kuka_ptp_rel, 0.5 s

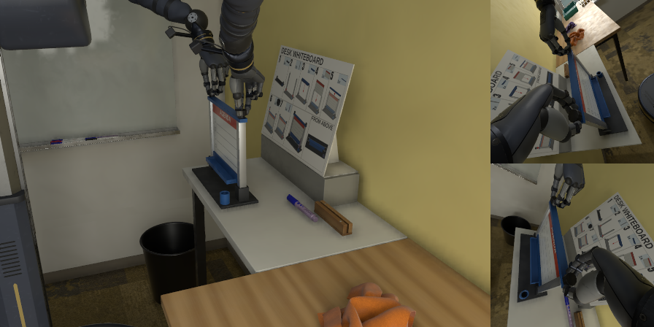R joints 88 43 -119 112 52 -30 38, 476 -93 264, 0 0 -100, 62 78 -1, 21, tips 15 29 124, 23 65 126, 6 64 125, -10 42 57, -22 41 51. L joints 79 53 -105 99 106 -38 -45, 488 165 264, 0 1 -100, -21 98 1, 21, tips 15 -29 124, 23 -65 125, 6 -65 124, -10 -42 56, -22 -42 51. Torso joints 925. Camera 19 -1165 571, 37 85 -36, 92 -40 0

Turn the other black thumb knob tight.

R: PTP_REL {A1 -15.25, A2 -8.35, A3 16.04, A4 5.32, A5 -21.02, A6 -49.27, A7 57.24}
R: GRIP(5.3)
R: SET_thumb({thumb_x -0.5, thumb_y 3.6, thumb_z -2.0})
R: SET_index({index_x 0.0, index_y -1.9, index_z -1.5})
R: SET_middle({middle_x 0.1, middle_y -1.3, middle_z -0.9})
R: SET_ring({ring_x 0.2, ring_y 1.1, ring_z -0.3})
L: PTP_REL {A1 -4.49, A2 -15.13, A3 10.22, A4 -22.35, A5 10.80, A6 -40.06, A7 -54.23}
L: GRIP(6.1)
